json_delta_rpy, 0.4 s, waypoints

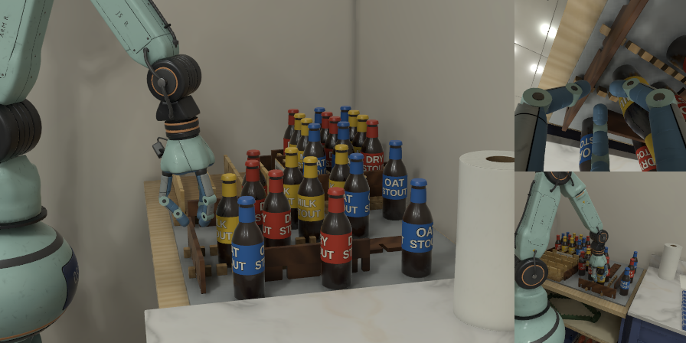R 335 -144 110, 10 0 -100, 100 -1 10, 26, tips 0 -21 147, 18 10 147, -18 10 147. Base. Camera 226 -1387 511, 17 95 -25, 98 -18 -3

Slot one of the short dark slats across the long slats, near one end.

{"arm": {"position": {"x": -0.3, "y": -0.3, "z": -43.3}, "rotation": {"roll": 0.0, "pitch": 0.1, "yaw": 0.0}, "grip": 0.23, "thumb": {"thumb_x": 0.0, "thumb_y": -3.0, "thumb_z": 0.0}, "index": {"index_x": 3.0, "index_y": 2.0, "index_z": 0.0}, "middle": {"middle_x": -3.0, "middle_y": 1.0, "middle_z": 0.0}}}
